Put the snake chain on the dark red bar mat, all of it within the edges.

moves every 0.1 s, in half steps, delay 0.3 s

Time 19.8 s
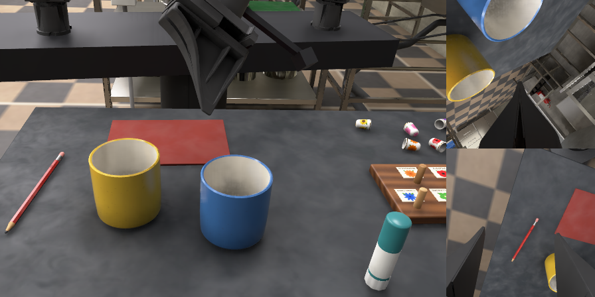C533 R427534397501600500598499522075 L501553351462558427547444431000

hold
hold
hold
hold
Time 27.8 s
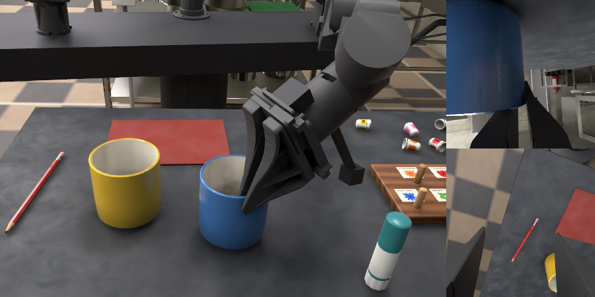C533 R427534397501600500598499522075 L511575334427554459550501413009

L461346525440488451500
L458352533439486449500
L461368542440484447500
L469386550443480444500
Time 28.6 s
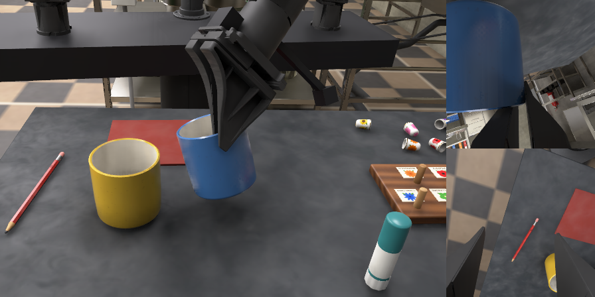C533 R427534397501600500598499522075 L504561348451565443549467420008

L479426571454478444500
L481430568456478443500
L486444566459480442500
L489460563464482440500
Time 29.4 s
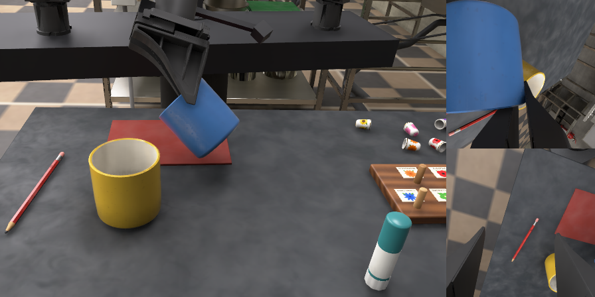C533 R427534397501600500598499522075 L494561373491566425529430435008

L482510538470488421500
L481498529469490422500
L483486519468492426500
L484478513467492428500
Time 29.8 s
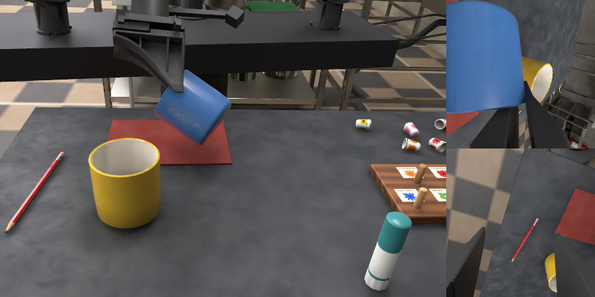C533 R427534397501600500598499522075 L490563382508559420513419442008

L485470511469492429500
L485464511471494429500
L484458513471494429500
L481452516473494430500
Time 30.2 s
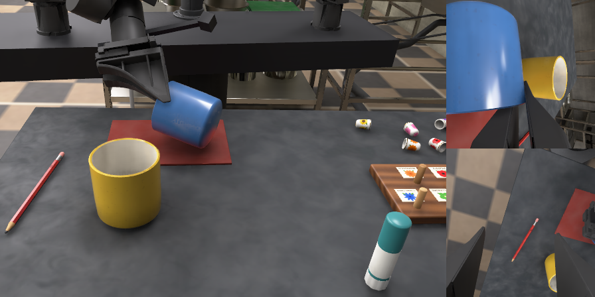C533 R427534397501600500598499522075 L485569387523548415491414449008

L476446516472494432500
L470442514472494437500
L470438514471494445500
L475438513470494451500
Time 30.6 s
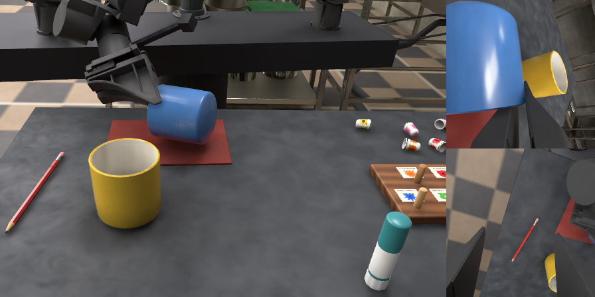C533 R427534397501600500598499522075 L482569388533535412473414456008

L488444514475494455500
L498452516480494459500
L504462517484494465500
hold
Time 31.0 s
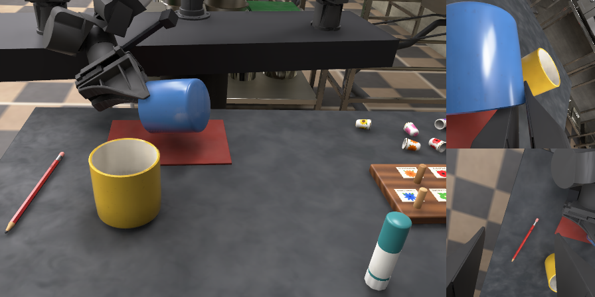C533 R427534397501600500598499522075 L478567388538522410458418462008

L507472516
hold
hold
hold
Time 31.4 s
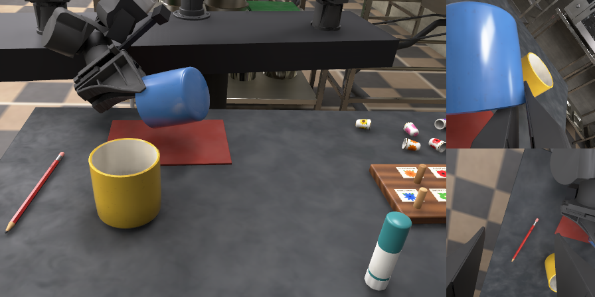C533 R427534397501600500598499522075 L478565389540514409449421466008

hold
hold
hold
hold
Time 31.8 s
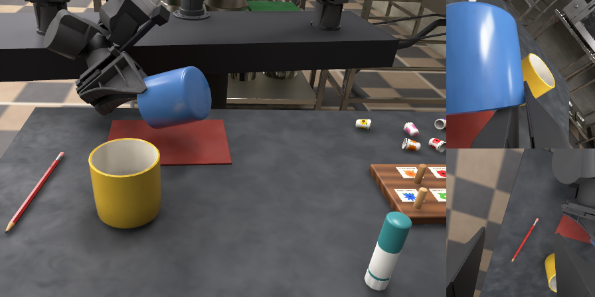C533 R427534397501600500598499522075 L478565389540512409447422466008

hold
hold
hold
hold
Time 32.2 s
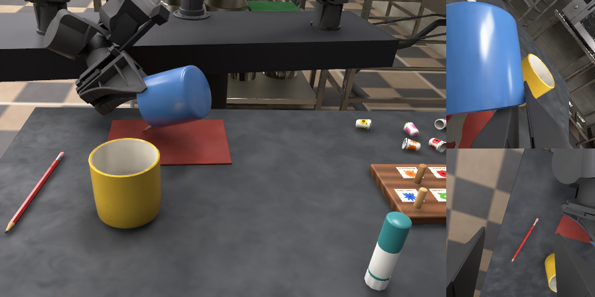C533 R427534397501600500598499522075 L478565389540512409447422466008

hold
hold
hold
hold
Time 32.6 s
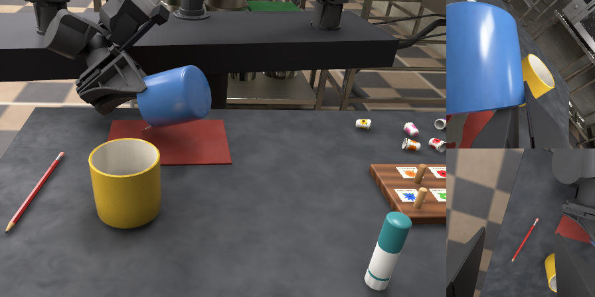C533 R427534397501600500598499522075 L478565389540512409447422466008

hold
hold
hold
hold
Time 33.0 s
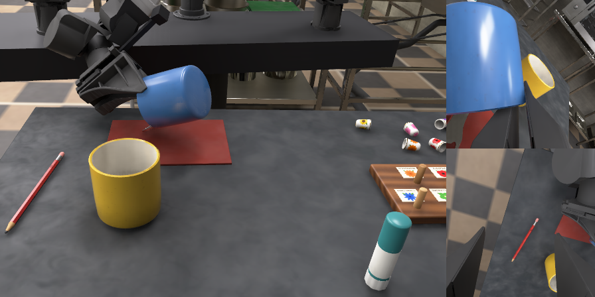C533 R427534397501600500598499522075 L478565389540512409447422466008

hold
hold
hold
hold
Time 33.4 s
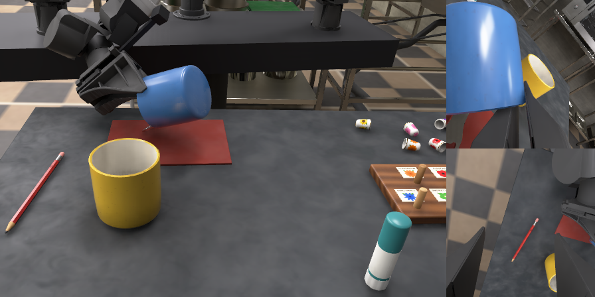C533 R427534397501600500598499522075 L478565389540512409447422466008

hold
hold
hold
hold
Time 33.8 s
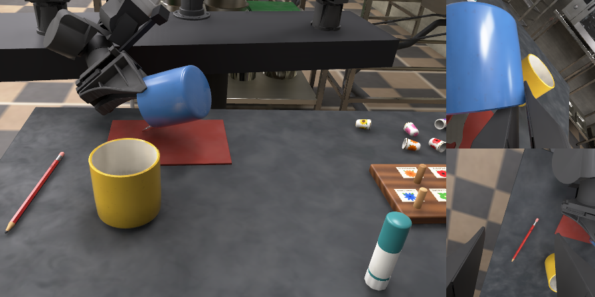C533 R427534397501600500598499522075 L478565389540512409447422466008

hold
hold
hold
hold
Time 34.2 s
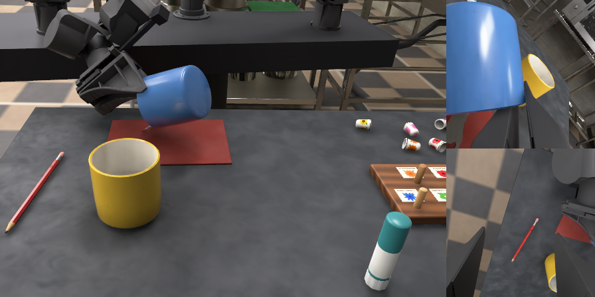C533 R427534397501600500598499522075 L478565389540512409447422466008

hold
hold
hold
hold
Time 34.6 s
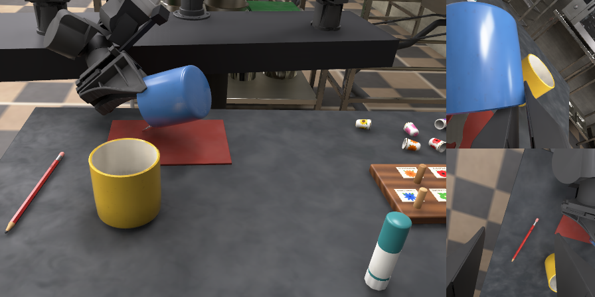C533 R427534397501600500598499522075 L478565389540512409447422466008

hold
hold
hold
hold
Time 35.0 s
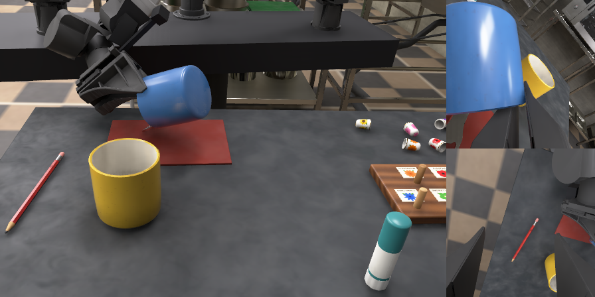C533 R427534397501600500598499522075 L478565389540512409447422466008

hold
hold
hold
hold
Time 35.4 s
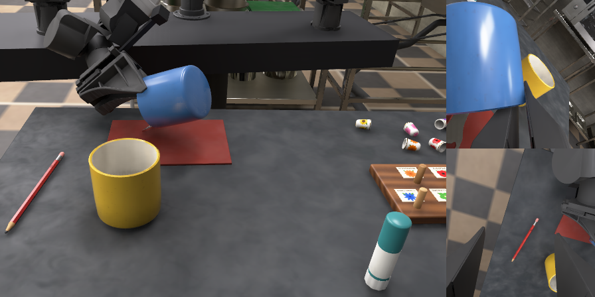C533 R427534397501600500598499522075 L478565389540512409447422466008

hold
hold
hold
hold
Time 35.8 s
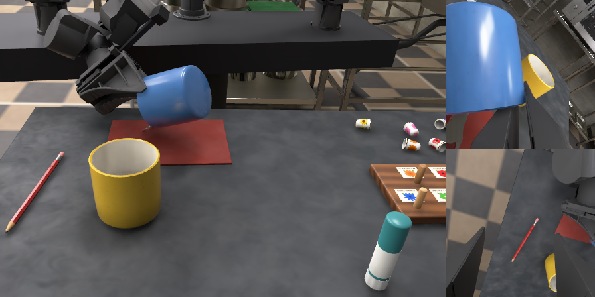C533 R427534397501600500598499522075 L478565389540512409447422466008

hold
hold
hold
hold
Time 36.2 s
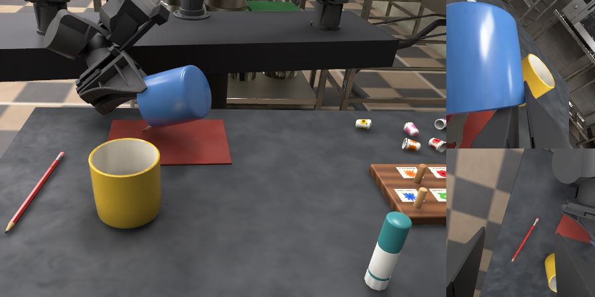C533 R427534397501600500598499522075 L478565389540512409447422466008

hold
hold
hold
hold
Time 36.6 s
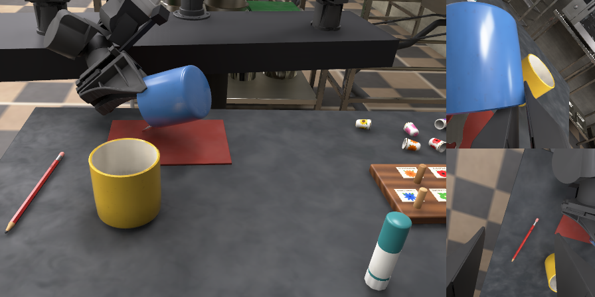C533 R427534397501600500598499522075 L478565389540512409447422466008

hold
hold
hold
hold
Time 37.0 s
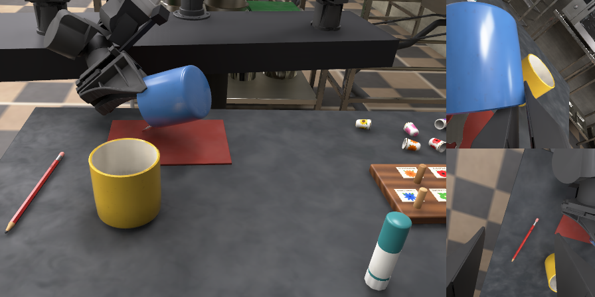C533 R427534397501600500598499522075 L478565389540512409447422466008

hold
hold
hold
hold
